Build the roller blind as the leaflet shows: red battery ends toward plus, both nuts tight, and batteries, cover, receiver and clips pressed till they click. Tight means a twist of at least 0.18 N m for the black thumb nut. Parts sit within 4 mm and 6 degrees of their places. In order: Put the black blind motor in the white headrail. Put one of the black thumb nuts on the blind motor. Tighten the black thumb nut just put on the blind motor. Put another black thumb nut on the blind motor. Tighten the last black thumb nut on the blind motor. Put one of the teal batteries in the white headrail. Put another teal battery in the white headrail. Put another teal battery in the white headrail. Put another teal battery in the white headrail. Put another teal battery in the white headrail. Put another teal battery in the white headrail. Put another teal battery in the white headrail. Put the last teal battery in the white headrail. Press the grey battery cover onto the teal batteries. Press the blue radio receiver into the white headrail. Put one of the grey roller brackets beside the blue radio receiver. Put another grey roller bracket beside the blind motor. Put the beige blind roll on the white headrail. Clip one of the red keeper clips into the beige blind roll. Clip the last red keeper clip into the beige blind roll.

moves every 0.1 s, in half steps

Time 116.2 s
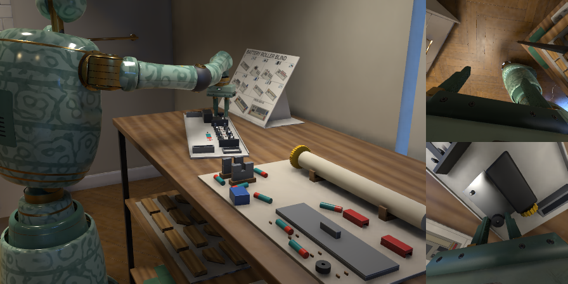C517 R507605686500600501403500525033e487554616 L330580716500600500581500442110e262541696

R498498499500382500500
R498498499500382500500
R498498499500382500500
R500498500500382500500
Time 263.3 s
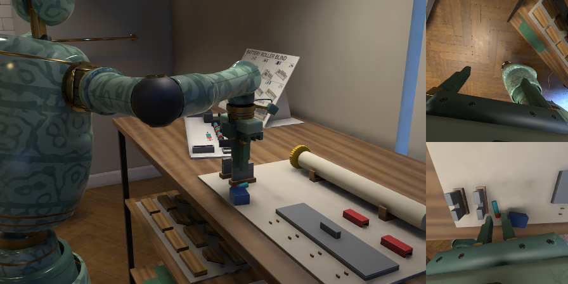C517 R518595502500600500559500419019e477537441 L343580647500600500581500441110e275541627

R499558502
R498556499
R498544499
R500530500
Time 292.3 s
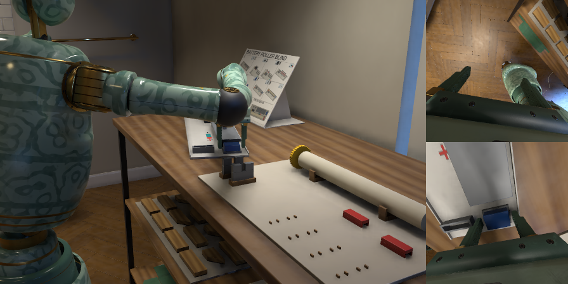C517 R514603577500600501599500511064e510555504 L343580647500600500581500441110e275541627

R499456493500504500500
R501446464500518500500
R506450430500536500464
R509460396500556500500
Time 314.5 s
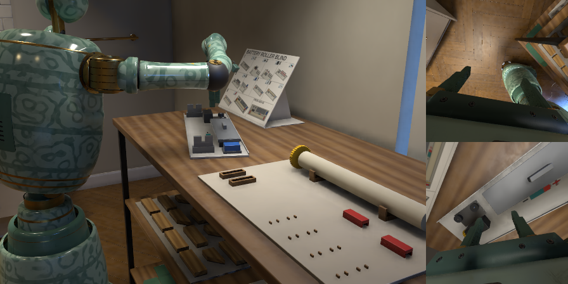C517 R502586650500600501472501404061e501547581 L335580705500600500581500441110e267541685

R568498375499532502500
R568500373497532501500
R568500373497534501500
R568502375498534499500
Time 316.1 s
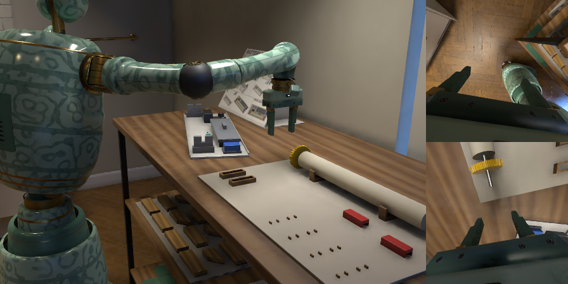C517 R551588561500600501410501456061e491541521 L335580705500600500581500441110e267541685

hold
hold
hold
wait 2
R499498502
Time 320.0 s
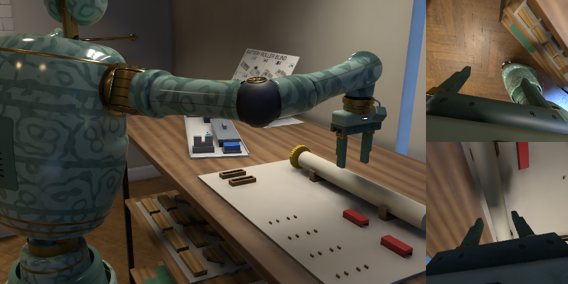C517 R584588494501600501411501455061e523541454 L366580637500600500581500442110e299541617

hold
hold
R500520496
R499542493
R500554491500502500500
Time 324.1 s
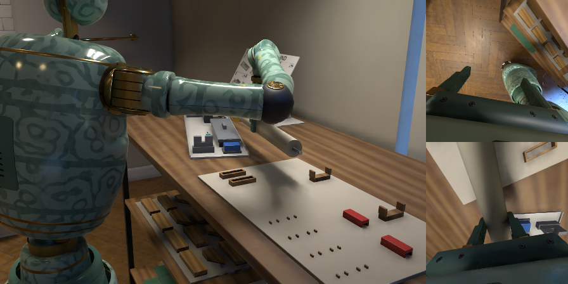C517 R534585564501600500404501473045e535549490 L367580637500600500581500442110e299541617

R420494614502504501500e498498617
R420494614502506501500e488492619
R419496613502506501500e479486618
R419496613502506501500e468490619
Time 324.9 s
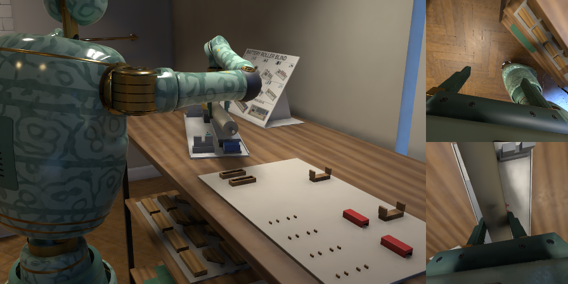C517 R501586611500600499401500483045e522547540 L367580637500600500581500442110e299541617

R422506610503506499500
R426508603503506499500
R436514588503506499500
R450520571e421494557
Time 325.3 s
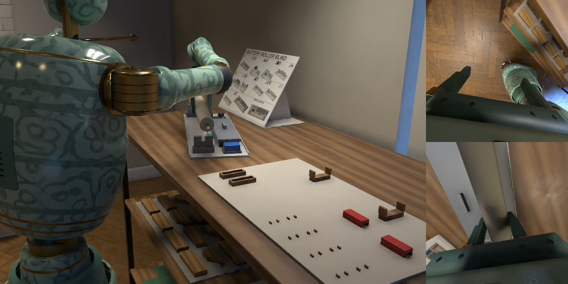C517 R487588631500600500401500488045e503546559 L366580637500600500581500442110e299541617

R473526542503502499500e453502532
R489526517e483510511
R499518502
hold
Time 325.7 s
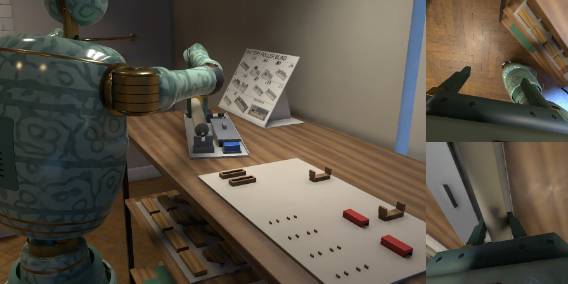C517 R485593635500600501401500489045e497547564 L367580637500600500581500441110e299541617

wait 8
R499496497
hold
hold
hold
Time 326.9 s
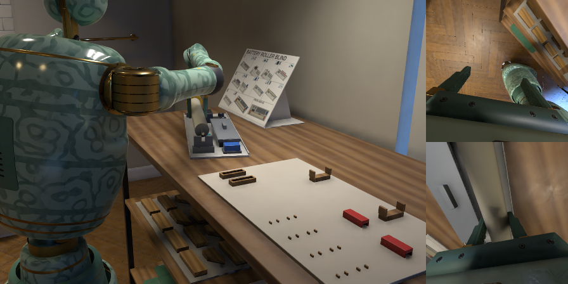C517 R485593635500600501401500488045e497547563 L366580637500600500581500442110e299541617

R502496501
R501496503
R501502503
R500510500
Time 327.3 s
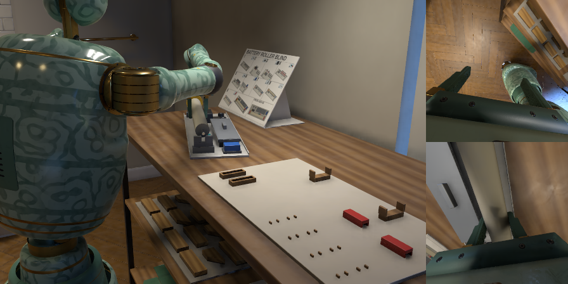C517 R485594636500600501401500488045e497547564 L366580637500600500581500442110e299541617

R499512497
R499510497
R499510497
R498510499
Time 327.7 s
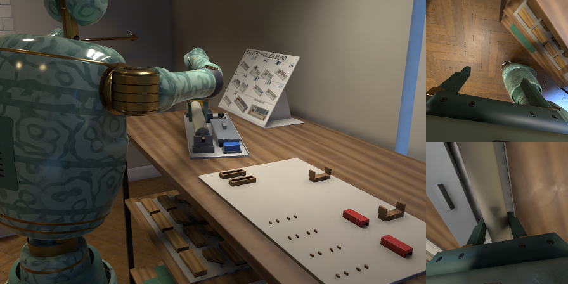C517 R485597635500600501401500489045e497549564 L366580637500600500581500442110e299541617

R500510500
R500510500
R499508497
R499504497
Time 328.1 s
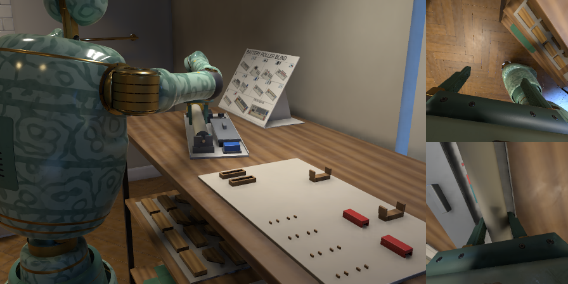C517 R485600635500600500401500488045e497551564 L366580637500600500581500442110e299541617

hold
hold
R498500499502500501517
hold
hold
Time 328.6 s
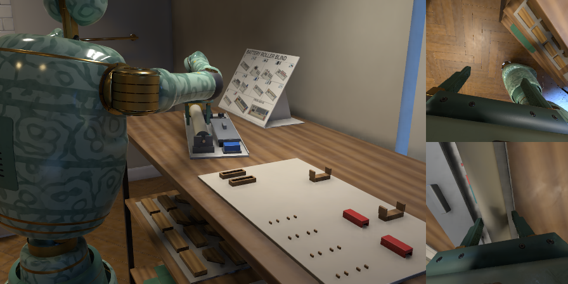C517 R485600635500600501401500488062e497551563 L366580637500600500581500442110e299541617

hold
R501496498
R501476498
R502454496
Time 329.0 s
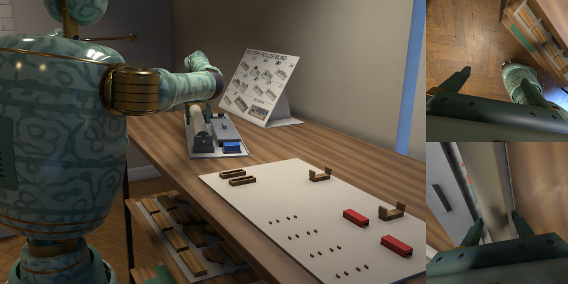C517 R485598635500600501401500488062e497550563 L366580637500600500581500442110e299541617

R509438480
R521434457500498500500
R540452422500496500500
R554476391500494500471
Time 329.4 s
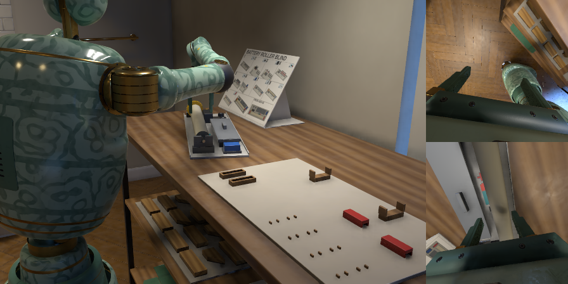C517 R489587627500600502401501487062e507544557 L366580637500600500581500442110e299541617

R565492371497494501500
R565496367497494501500
R565498367497494501500
R564502369497492501500
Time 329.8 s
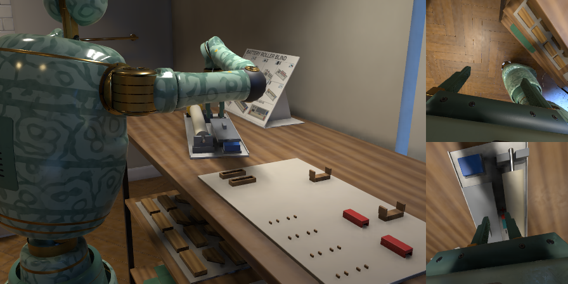C517 R503585600500600502402501483033e527546532 L366580637500600500581500442110e299541617

R564502369497492501500
R564504369497494501500
R564504369497494501500
R564504369497494501500
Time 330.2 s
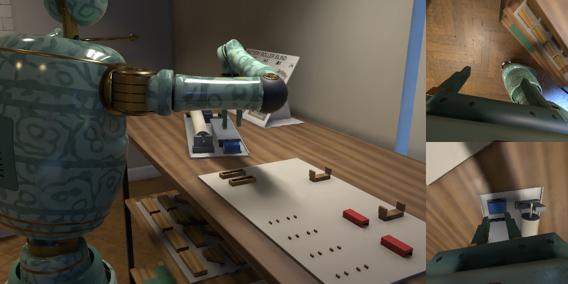C517 R516586574500600502403501478033e535547504 L366580637500600500581500442110e299541617

R564504369497494501500
R565506367498492499500
R565506367498492499500
R565506367497494501500
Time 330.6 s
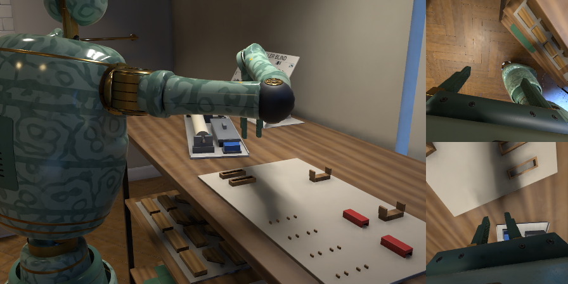C517 R529587547500600502404501473033e532545474 L366580637500600500581500442110e299541617

R566506370497494501500
R566508370498494499500
R564508369498492499500
R564508369498492499500
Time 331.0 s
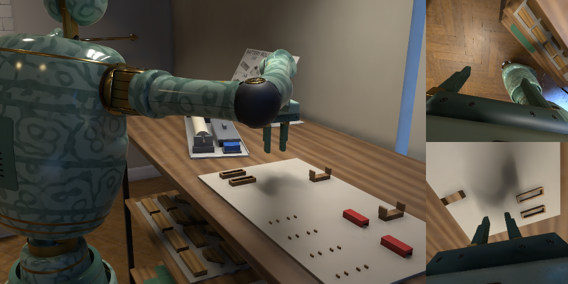C517 R543589520500600501405500468033e520540450 L366580637500600500581500442110e299541617

R565508371498494499500
R565508371498494499500e445484443
R566508370498494499500e451490453
R564510369500494500500
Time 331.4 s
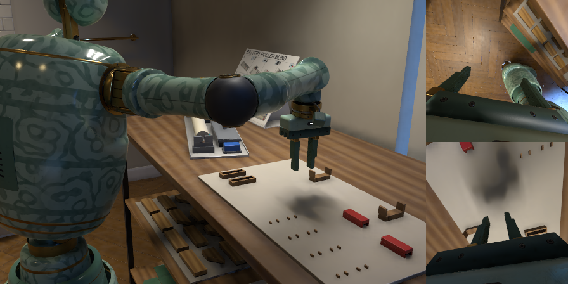C517 R557591493500600501407500463033e509537438 L366580637500600500581500442110e299541617

R563510370498494499500
R565512371498494499500
R567512372499494497500
R565512371499494497500e505504503
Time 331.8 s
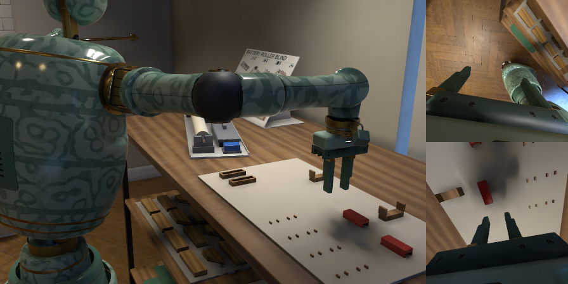C517 R570594466500600501409500459033e504534434 L366580637500600500581500442110e299541617

R565512371498494499500e517510514
R564514378498492499500e530512525
R555516393
R545514413498496499500
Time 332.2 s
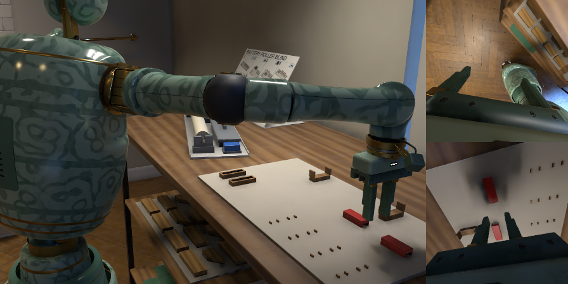C517 R582597441499600502411500455033e510536439 L367580637500600500581500441110e299541617

R532512437
R522512460496498498500
R512508482
hold
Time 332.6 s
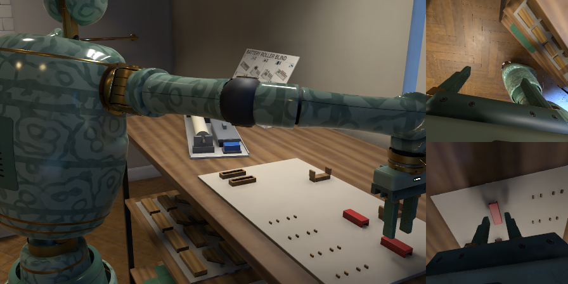C517 R587599431500600501411500454033e516539445 L366580637500600500581500442110e299541617

hold
hold
hold
hold
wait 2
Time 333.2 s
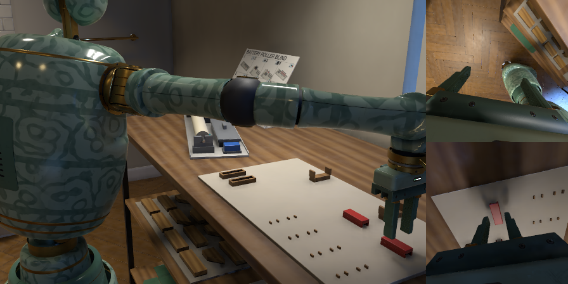C517 R587599431500600500411500454033e516539445 L366580637500600500581500442110e299541617

R500516500
R502534501501498498500
R502538501
R500528500
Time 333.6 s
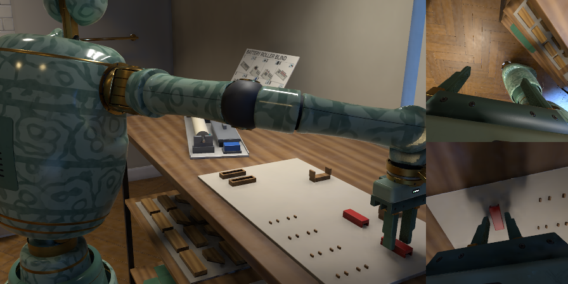C517 R588605432501600500412501453033e516540445 L367580637500600500581500442110e299541617

R500514500
hold
hold
R499498497500500500476
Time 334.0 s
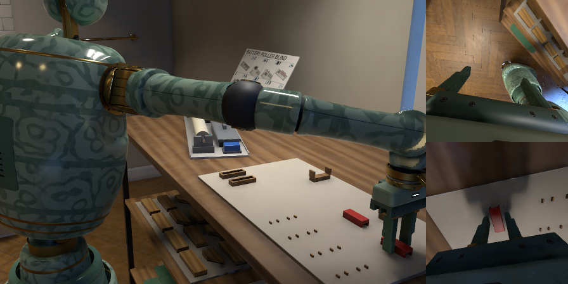C517 R588606432501600500412501453033e517541445 L366580637500600500581500442110e299541617

hold
R500500500
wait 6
R499502502
hold
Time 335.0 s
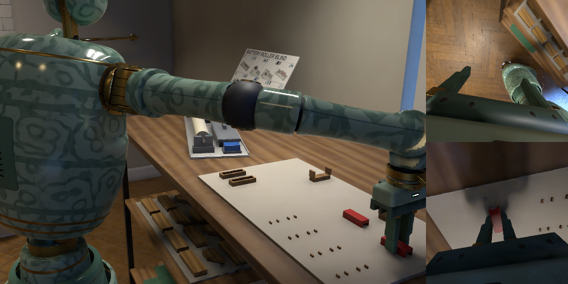C517 R588606432501600500412501453020e517541445 L366580637500600500581500442110e299541617

hold
R498486512502498501500
R495470529502494501500
R490464556502488501500
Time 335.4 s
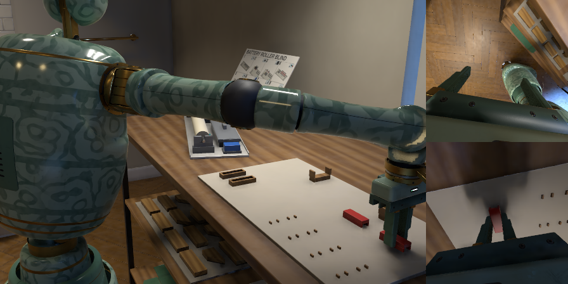C517 R587605434500600501412501452020e515539444 L367580637500600500581500442110e299541617

R482468584504482500500e477486476
R473474613506476501500e480494478
R465476631507472499500
R457478638509470500500
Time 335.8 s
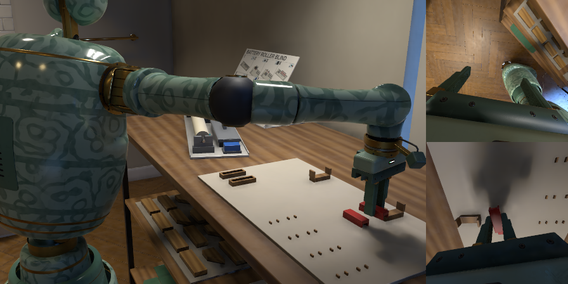C517 R582598456501600504422503438020e511537440 L366580637500600500581500442110e299541617

R452482635509470500500
R446484637509470500500
R441484634509470500500
R434486630507470499500e512510511
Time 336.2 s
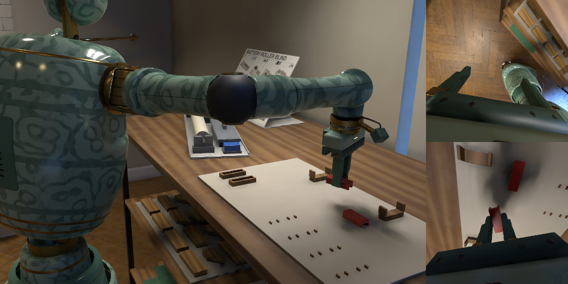C517 R572594484500600509437507423020e511536439 L366580637500600500581500442110e299541617

R430488630507470499500e518514517
R426488628509470500500e523514521
R420488623509470500500e528514529
R415490620508470498500
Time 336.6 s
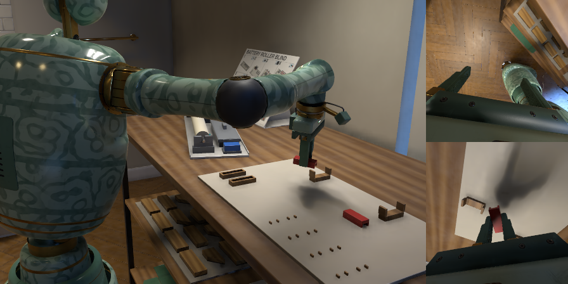C517 R556591511499599513455511412020e515539444 L366580637500600500581500442110e299541617

R411492618508472498500
R408492616508472498500
R403492611508472498500
R401494608508472498500
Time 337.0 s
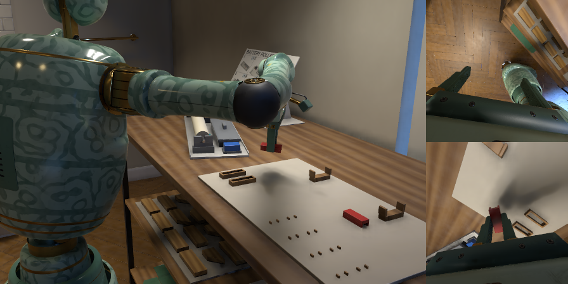C517 R538590534499598518474517405020e523541454 L366580637500600500581500442110e299541617

R397494606508472498500
R394496604508474498500
R391496600506474497500e540516610
R390498595506474497500
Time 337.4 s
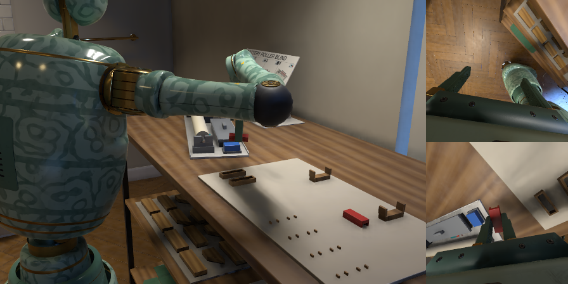C517 R516589556498598522493522403020e532546473 L366580637500600500581500442110e299541617

R392498590506476497500
R403502575506480497500
R419504561506482497500
R444508540505488498500
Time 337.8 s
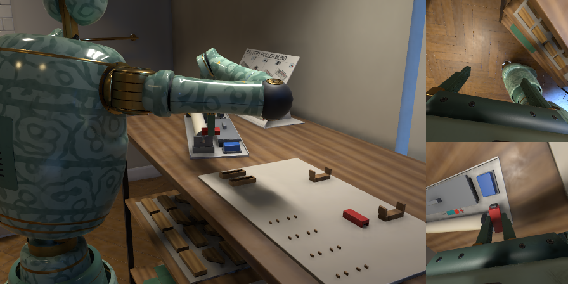C517 R496589572498597525508525404020e535548496 L366580637500600500581500442110e299541617

R467512523
R485508510502498501500
hold
hold
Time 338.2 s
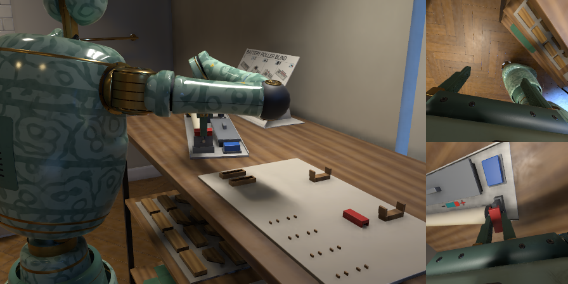C517 R492591575497596527511527404020e535550501 L366580637500600500581500442110e299541617

hold
hold
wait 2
R498504499
R498510499499500502500
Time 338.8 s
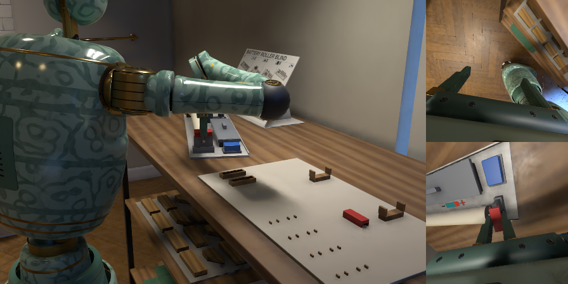C517 R492591575497596527511527404020e535550501 L366580637500600500581500442110e299541617

R498510499
R500506500
R499504502
R500504504
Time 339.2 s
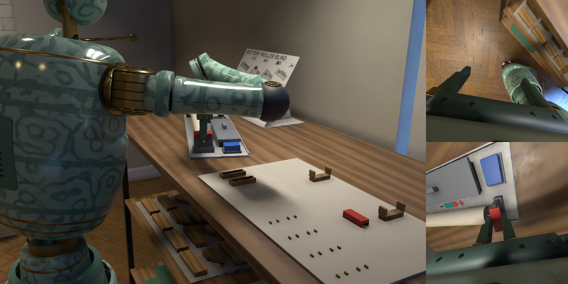C517 R492592575496596527511527404020e535551501 L366580637500600500581500442110e299541617

R500504504497500501500
R499504506494500499500
R499504506485498499500
R500506504476498498500
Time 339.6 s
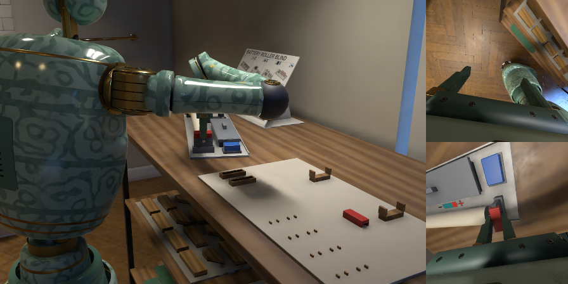C517 R492592576497598521511522403020e535550505 L366580637500600500581500442110e299541617

R499508502472500496500
R499504502472500496500
R498502499481500497500
R499504497488500498500
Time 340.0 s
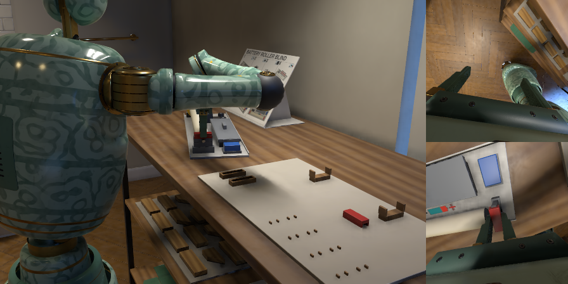C517 R492593576499600503511503401020e533547514 L366580637500600500581500442110e299541617

hold
R499504497
R499512497
R499522497
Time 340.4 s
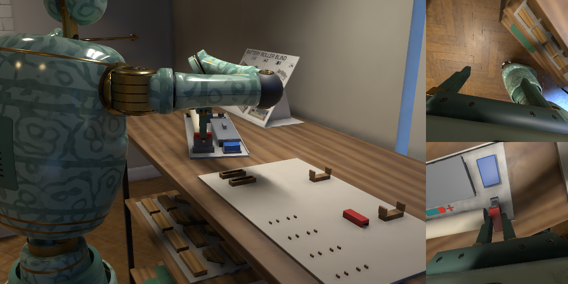C517 R492594576500600501511501401020e533546515 L366580637500600500581500442110e299541617

hold
hold
hold
hold
R498514499
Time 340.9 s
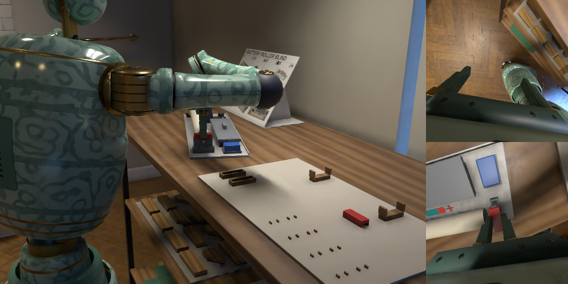C517 R492594576500600501511501401020e533546515 L366580637500600500581500442110e299541617

R498506499
R500502500
hold
R498504499
R498506499
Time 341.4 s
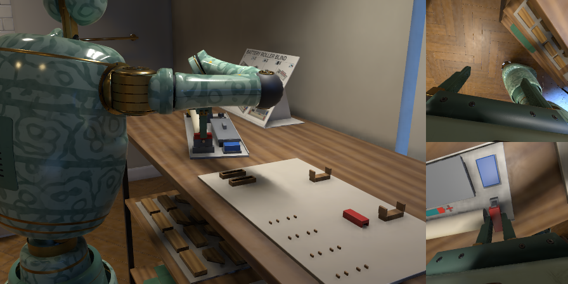C517 R492594575500600501511501401020e533546515 L366580637500600500581500442110e299541617

R498508499
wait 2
R500502500
R500496500
hold
R498494499
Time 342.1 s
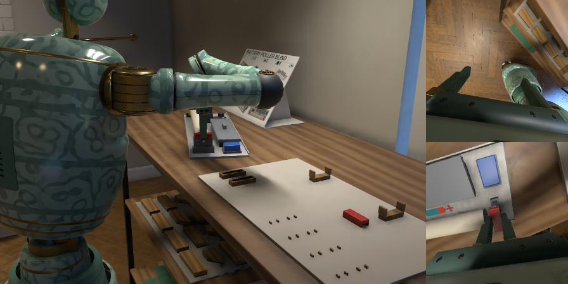C517 R492594576499600500512501401020e533546515 L366580637500600500581500442110e299541617

R498496499
hold
hold
R498504499
R498508499
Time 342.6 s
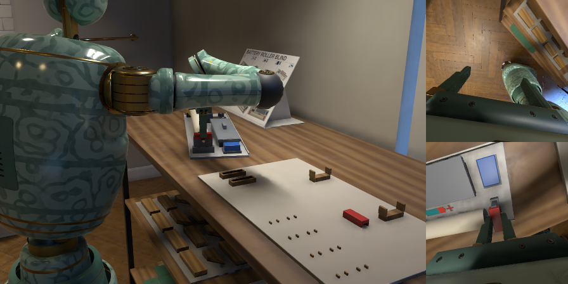C517 R492594576500600501511501401020e533546515 L366580637500600500581500442110e299541617

R498506499
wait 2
R498504499
R498500499500500500510
R498500499500500500507
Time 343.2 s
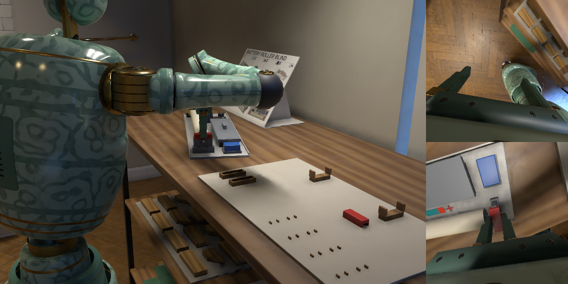C517 R492594576500600501511501401022e533546515 L366580637500600500581500442110e299541617

hold
hold
R501496498
R501478498
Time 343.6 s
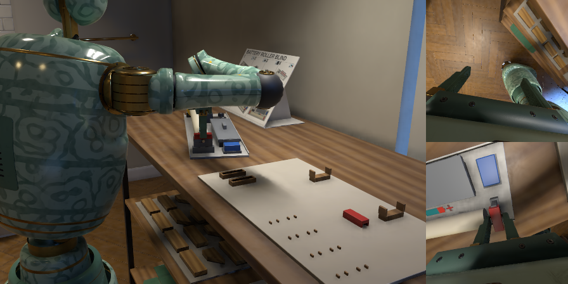C517 R492593575500600501512501401027e533546515 L366580637500600500581500442110e299541617

R507462495500504500500
R530462478500520500500
R555472457500536500540
R578482435499550502540
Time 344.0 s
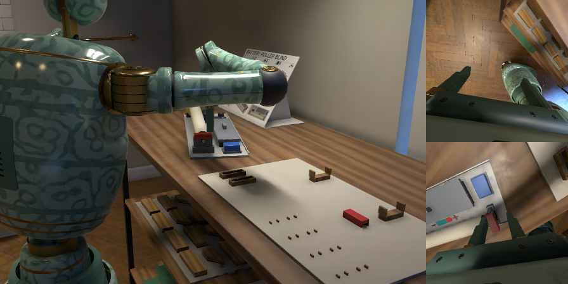C517 R500586570500600501494501400057e534543508 L366580637500600500581500442110e299541617

R594490423499560502526
R599496413498568499500
R600500408498570499500
R599502406498572499500
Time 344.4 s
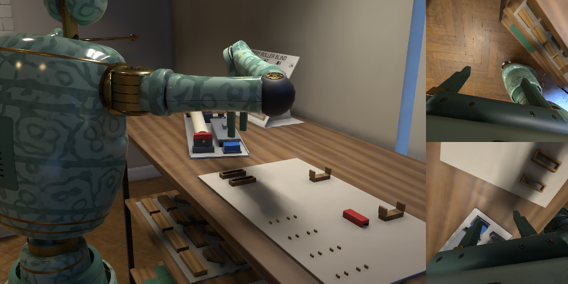C517 R520586552499600501448500415067e534543483 L366580637500600500581500442110e299541617

R596504402498572499500
R593504400498574499500
R590506396498574499500
R587508394498574499500
